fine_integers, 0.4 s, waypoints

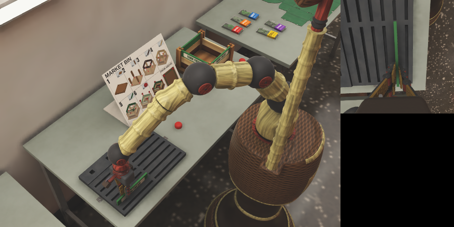R 468 514 872, 0 -1 -100, -99 17 0, 7. Base. Camera -118 1140 2306, 34 -57 -75, -86 -50 0
46757,51381,87152,20212,-23950,26,678,0,0,0

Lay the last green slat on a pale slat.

46785,50371,92818,20432,-23813,17,0,6,4,0
